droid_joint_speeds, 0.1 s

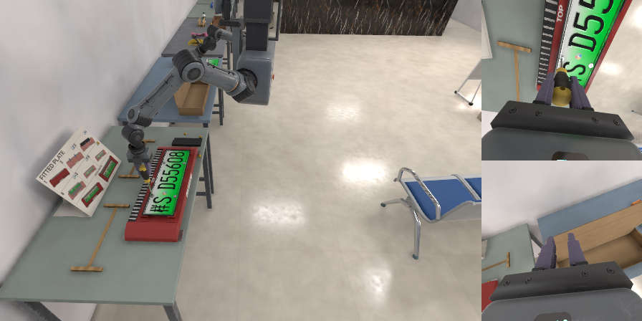R joints 64 73 -42 136 -83 -41 -34, 515 -342 406, 84 -10 -53, -11 -99 0, 26. L joints -36 140 -20 89 -22 40 -136, 434 608 241, -1 -1 -100, -98 -18 1, 31. Torso joints 508. Base. Camera -137 1442 1100, 11 -75 -66, -99 -16 1

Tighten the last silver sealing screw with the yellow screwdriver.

[0.00, 0.00, 0.00, 0.00, 0.00, 0.00, 0.00, 0.73, 0.00, 0.00, 0.00, 0.00, 0.00, 0.00, 0.00, 0.77, 0.000, 0.000, 0.000, 0.00]
